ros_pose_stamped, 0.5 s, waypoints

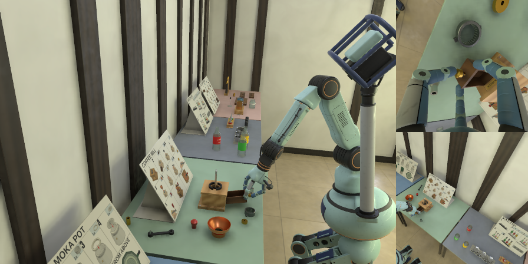R 380 247 64, 32 7 -94, 91 26 33, 46, tips 0 -21 142, 33 13 146, -33 13 146. Base. Camera 151 1515 855, 34 -87 -36, -93 -37 3
pose: {position: {x: 0.3798, y: 0.2469, z: 0.0635}, orientation: {x: 0.596, y: 0.785, z: 0.129, w: 0.108}}
gripper: {position: 0.0457}
thumb: {thumb_x: 0.0000, thumb_y: -0.0207, thumb_z: 0.1423}
index: {index_x: 0.0334, index_y: 0.0131, index_z: 0.1462}
middle: {middle_x: -0.0334, middle_y: 0.0133, middle_z: 0.1460}
base: {forward: 0.0000, left: 0.0000, turn_left: 0.000}

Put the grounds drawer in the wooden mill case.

pose: {position: {x: 0.3831, y: 0.2551, z: 0.0545}, orientation: {x: 0.613, y: 0.761, z: 0.161, w: 0.136}}
gripper: {position: 0.0304}
thumb: {thumb_x: 0.0000, thumb_y: -0.0183, thumb_z: 0.1418}
index: {index_x: 0.0072, index_y: 0.0104, index_z: 0.1382}
middle: {middle_x: -0.0080, middle_y: 0.0102, middle_z: 0.1380}
base: {forward: 0.0001, left: 0.0000, turn_left: 0.000}
